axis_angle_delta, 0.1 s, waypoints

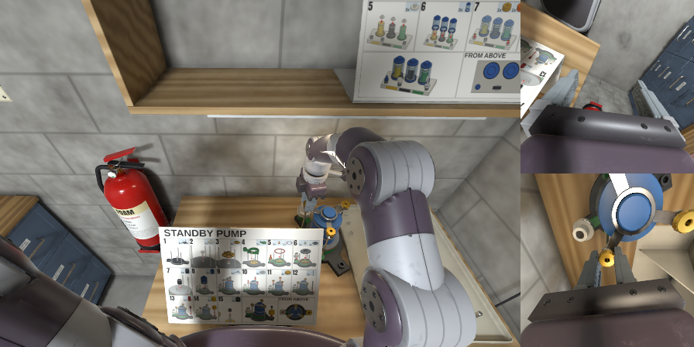R 492 -143 187, 1 1 -100, -98 -18 -1, 26. L 137 388 177, 0 -1 -100, -30 95 -1, 94. Base. Camera 24 4 769, 72 1 -69, 1 -100 0

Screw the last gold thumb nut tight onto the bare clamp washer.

right position: 0.0 -0.2 0.0; rotation: 0.01 0.01 -1.00 40.0; gripper: 0.0
left position: 0.0 -0.1 0.0; rotation: 0.97 0.25 -0.06 0.2
base: 0.0 0.0 0.0
